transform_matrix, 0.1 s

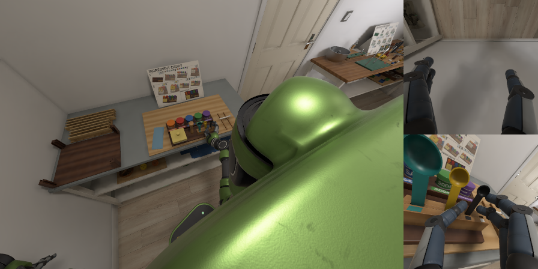R 462 -511 81, 76 -64 -10, -50 -68 54, 24, tips 0 -15 147, 12 34 147, -12 17 146. L 407 530 43, 11 8 -99, -86 50 -6, 126, tips 0 75 145, 12 -74 147, -12 -74 147. Base. Head -45 55. Camera 82 -50 830, 40 -40 -82, -70 -71 0
right matrix: 0.419 -0.495 0.761 0.462 0.363 -0.677 -0.641 -0.511 0.832 0.545 -0.104 0.081; gripper: 0.024; thumb: 0.000 -0.015 0.147; index: 0.012 0.034 0.147; middle: -0.012 0.017 0.146
left matrix: -0.491 -0.864 0.113 0.407 -0.862 0.501 0.080 0.530 -0.126 -0.058 -0.990 0.043; gripper: 0.126; thumb: 0.000 0.075 0.145; index: 0.012 -0.074 0.147; middle: -0.012 -0.074 0.147
base: 0.000 0.000 0.000
head: -0.780 0.964

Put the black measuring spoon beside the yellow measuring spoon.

right matrix: 0.419 -0.497 0.760 0.463 0.363 -0.676 -0.642 -0.511 0.833 0.544 -0.103 0.082; gripper: 0.020; thumb: 0.000 -0.012 0.147; index: 0.012 0.035 0.147
left matrix: -0.491 -0.864 0.113 0.407 -0.862 0.501 0.081 0.530 -0.126 -0.058 -0.990 0.043
